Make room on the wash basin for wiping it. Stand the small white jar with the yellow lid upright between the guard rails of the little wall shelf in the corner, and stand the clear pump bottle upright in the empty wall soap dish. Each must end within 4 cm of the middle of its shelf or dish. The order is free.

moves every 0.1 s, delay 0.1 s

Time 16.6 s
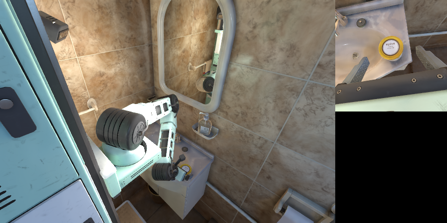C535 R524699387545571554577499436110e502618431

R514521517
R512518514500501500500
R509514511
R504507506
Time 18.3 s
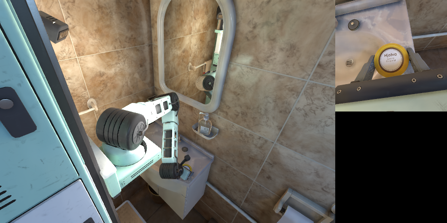C535 R531709395545571553576500435071e503616432

R496489497
R495487495
R496490496
hold
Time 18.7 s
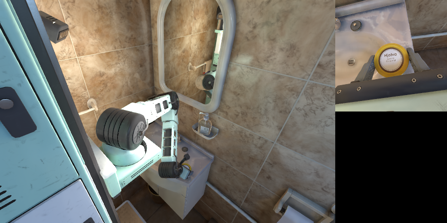C535 R530705394545571553576500435071e502614432

R499498500
hold
hold
R495492510e497486505
R491484522500499500500e488473511
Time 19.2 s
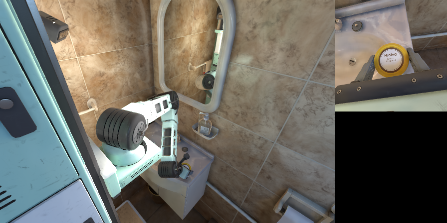C535 R529704394545571553576500435071e502614432

R487476535500497500500e478458517
R484472542500496500500e473447518
R482469546500496500500e469439516
R481468546500496500500e467439510
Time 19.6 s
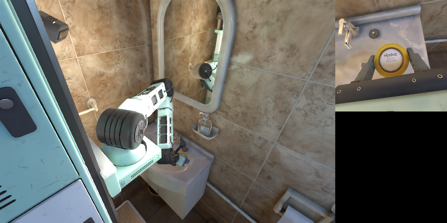C535 R524695409543572555578500438071e495598438

R481467546501496499500e466438506
R480465545501496499500e456440502
R479464544500495500500e448443497
R478463542500495500500e453442490
